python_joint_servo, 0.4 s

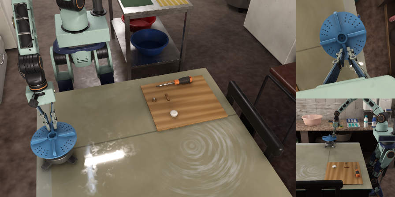R joints 35 44 22 95 -19 35 -7, 580 -165 135, 18 2 -98, 3 -100 -1, 11. Torso joints 404. Base. Camera 1370 12 1009, -68 20 -71, 27 96 2
arm.servo_j([0.603, 0.767, 0.383, 1.664, -0.331, 0.606, -0.115])
arm.gripper.move(0.011)
torso.move(0.404)
base.move(0.000, 0.000, 0.000)

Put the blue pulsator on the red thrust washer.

arm.servo_j([0.602, 0.771, 0.381, 1.662, -0.332, 0.603, -0.114])
arm.gripper.move(0.000)
